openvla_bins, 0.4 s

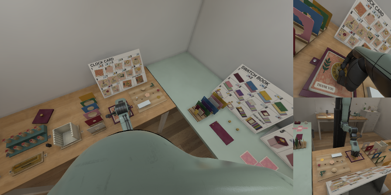R -201 102 922, 0 55 83, -31 -79 53, 0, tips 22 42 129, 25 67 131, 8 53 80, -13 50 71. Base. Camera 832, 0 -56 -83

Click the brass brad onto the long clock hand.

128 128 128 128 128 128 7 128 125 128 128 130 128 128 128 128 128 128 128 128 128 128
